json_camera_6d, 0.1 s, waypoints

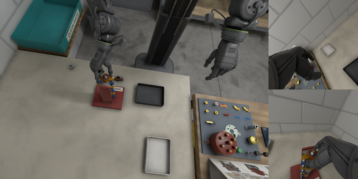R -117 -47 571, 22 68 70, -74 59 -34, 19, tips 12 18 104, 12 61 105, 5 38 53, -9 35 47, -18 35 43. L 254 -63 481, -11 39 91, 11 -91 40, 26, tips 12 -13 105, 13 -65 105, 5 -37 62, -9 -34 56, -18 -33 50. Base. Camera 748, 11 -39 -91
{"right": {"position": [-0.117, -0.047, 0.571], "rotation": [0.639, 0.441, -0.630, -0.737, 0.586, -0.337], "gripper": 0.019, "thumb": [0.012, 0.018, 0.104], "index": [0.012, 0.061, 0.105], "middle": [0.005, 0.038, 0.053], "ring": [-0.009, 0.035, 0.047], "little": [-0.018, 0.035, 0.043]}, "left": {"position": [0.254, -0.063, 0.481], "rotation": [-0.988, -0.143, -0.055, 0.109, -0.910, 0.401], "gripper": 0.026, "thumb": [0.012, -0.013, 0.105], "index": [0.013, -0.065, 0.105], "middle": [0.005, -0.037, 0.062], "ring": [-0.009, -0.034, 0.056], "little": [-0.018, -0.033, 0.050]}, "base": [0.000, 0.000, 0.000]}

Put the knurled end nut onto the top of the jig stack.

{"right": {"position": [-0.117, -0.047, 0.570], "rotation": [0.639, 0.441, -0.630, -0.737, 0.586, -0.337], "gripper": 0.025, "thumb": [0.012, 0.013, 0.104], "index": [0.012, 0.065, 0.105], "middle": [0.005, 0.036, 0.059], "ring": [-0.009, 0.034, 0.052], "little": [-0.018, 0.034, 0.046]}, "left": {"position": [0.254, -0.063, 0.481], "rotation": [-0.989, -0.135, -0.059, 0.100, -0.910, 0.402], "gripper": 0.026, "thumb": [0.012, -0.013, 0.105], "index": [0.013, -0.065, 0.105], "middle": [0.005, -0.037, 0.062], "ring": [-0.009, -0.034, 0.055], "little": [-0.018, -0.033, 0.050]}, "base": [0.000, 0.000, 0.000]}
